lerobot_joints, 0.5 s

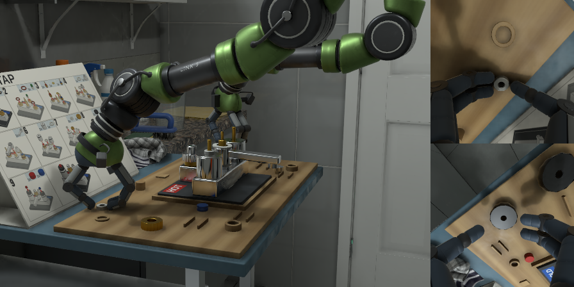R joints 3 7 79 -22 -51 -144, 565 -278 51, 0 0 -100, -86 51 0, 49, tips 0 -34 131, 12 33 132, -12 33 132. L joints -6 25 47 -33 -42 -127, 650 204 13, 1 0 -100, 88 47 1, 22, tips 0 20 130, 12 -19 130, -12 -19 131. Torso joints 821. Base. Camera 52 1174 379, 34 -92 -21, -94 -35 0
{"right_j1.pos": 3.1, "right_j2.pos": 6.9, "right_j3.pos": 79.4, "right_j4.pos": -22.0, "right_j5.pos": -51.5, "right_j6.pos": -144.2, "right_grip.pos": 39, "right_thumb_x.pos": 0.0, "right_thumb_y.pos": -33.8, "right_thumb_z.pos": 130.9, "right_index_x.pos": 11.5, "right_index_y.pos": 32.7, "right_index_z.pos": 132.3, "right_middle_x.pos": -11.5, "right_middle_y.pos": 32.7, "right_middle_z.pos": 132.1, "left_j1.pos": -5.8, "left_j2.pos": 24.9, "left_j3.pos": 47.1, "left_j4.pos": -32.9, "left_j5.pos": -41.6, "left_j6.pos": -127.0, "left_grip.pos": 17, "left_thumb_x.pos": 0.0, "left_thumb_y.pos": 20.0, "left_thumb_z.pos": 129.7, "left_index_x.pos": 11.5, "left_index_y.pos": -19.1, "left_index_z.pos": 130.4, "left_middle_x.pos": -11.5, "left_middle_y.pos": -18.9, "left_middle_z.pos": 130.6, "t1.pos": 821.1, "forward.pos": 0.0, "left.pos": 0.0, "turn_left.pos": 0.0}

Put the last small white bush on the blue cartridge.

{"right_j1.pos": 3.1, "right_j2.pos": 6.9, "right_j3.pos": 79.4, "right_j4.pos": -22.0, "right_j5.pos": -51.5, "right_j6.pos": -144.2, "right_grip.pos": 39, "right_thumb_x.pos": 0.0, "right_thumb_y.pos": -33.9, "right_thumb_z.pos": 130.8, "right_index_x.pos": 11.5, "right_index_y.pos": 31.9, "right_index_z.pos": 132.3, "right_middle_x.pos": -11.5, "right_middle_y.pos": 33.0, "right_middle_z.pos": 132.2, "left_j1.pos": -5.7, "left_j2.pos": 25.0, "left_j3.pos": 46.6, "left_j4.pos": -32.5, "left_j5.pos": -40.9, "left_j6.pos": -127.9, "left_grip.pos": 0, "left_thumb_x.pos": 0.0, "left_thumb_y.pos": 16.8, "left_thumb_z.pos": 128.8, "left_index_x.pos": 11.5, "left_index_y.pos": -16.6, "left_index_z.pos": 130.6, "left_middle_x.pos": -11.5, "left_middle_y.pos": -12.8, "left_middle_z.pos": 130.7, "t1.pos": 821.0, "forward.pos": -0.1, "left.pos": 0.1, "turn_left.pos": 0.0}
